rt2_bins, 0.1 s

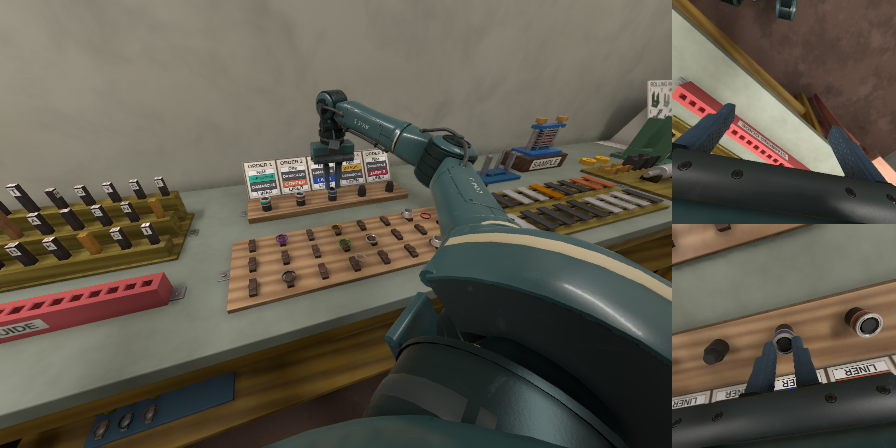R 506 -505 50, 0 0 -100, 51 86 0, 20. L 427 196 207, 0 0 -100, 0 100 0, 110. Base. Head -48 35. Camera 89 -65 333, 55 -60 -57, -74 -67 0

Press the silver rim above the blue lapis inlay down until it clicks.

0 128 128 125 128 128 128 210 128 128 128 128 128 128 0 128 128 128 128 128
